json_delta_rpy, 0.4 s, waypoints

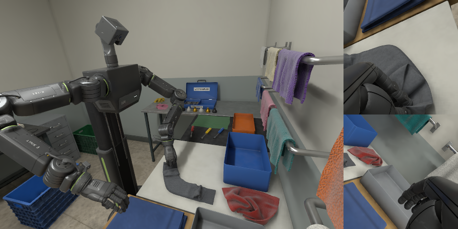R 358 -463 1002, 25 7 -97, 93 25 26, 60, tips 12 3 104, 17 76 105, 3 76 105, -11 77 102, -24 77 91. L 352 -59 840, -12 19 -97, -52 82 22, 0, tips 10 -31 105, 19 -41 105, 3 -44 106, -11 -39 103, -24 -40 92. Base. Camera 701 -718 1447, -38 84 -38, 92 38 -9

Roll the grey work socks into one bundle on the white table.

{"right": {"position": {"x": -0.2, "y": -0.2, "z": -0.4}, "rotation": {"roll": -0.1, "pitch": 0.1, "yaw": -0.2}, "thumb": {"thumb_x": -0.1, "thumb_y": -0.3, "thumb_z": 0.0}, "index": {"index_x": 0.0, "index_y": -0.5, "index_z": 0.0}, "middle": {"middle_x": 0.0, "middle_y": -0.2, "middle_z": 0.0}, "ring": {"ring_x": 0.0, "ring_y": -0.2, "ring_z": 0.0}, "little": {"little_x": 0.1, "little_y": 0.0, "little_z": 0.2}}, "left": {"position": {"x": 14.1, "y": -21.3, "z": 10.0}, "rotation": {"roll": 9.4, "pitch": 5.6, "yaw": 0.4}, "thumb": {"thumb_x": 4.0, "thumb_y": -22.3, "thumb_z": -8.8}, "index": {"index_x": -1.9, "index_y": 11.0, "index_z": -4.7}, "middle": {"middle_x": 0.5, "middle_y": 6.9, "middle_z": -3.5}, "ring": {"ring_x": 0.1, "ring_y": -0.5, "ring_z": -0.1}, "little": {"little_x": 0.1, "little_y": 0.0, "little_z": 0.0}}, "base": {"forward": 0.1, "left": 0.2, "turn_left": 0.0}}
